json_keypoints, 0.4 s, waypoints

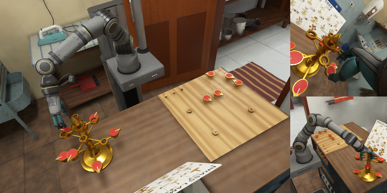R 406 -410 248, 1 -1 -100, 94 -33 1, 49, tips 13 9 104, 18 70 105, 3 70 105. Base. Camera 1012 -267 830, -66 24 -71, 44 89 -12
{"arm": {"points": [404.7, -409.0, 367.6, 373.0, -398.4, 247.3, 438.0, -421.1, 247.9], "thumb": [12.8, 8.6, 104.4], "index": [17.9, 70.2, 105.4], "middle": [3.0, 69.8, 105.5]}, "base": [0.0, 0.0, 0.000]}

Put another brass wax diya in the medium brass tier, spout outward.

{"arm": {"points": [415.3, -345.9, 464.3, 382.6, -335.2, 344.4, 447.1, -357.8, 344.2], "thumb": [12.0, 7.4, 104.4], "index": [17.9, 70.6, 105.4], "middle": [3.0, 70.1, 105.5]}, "base": [0.0, 0.1, 0.000]}
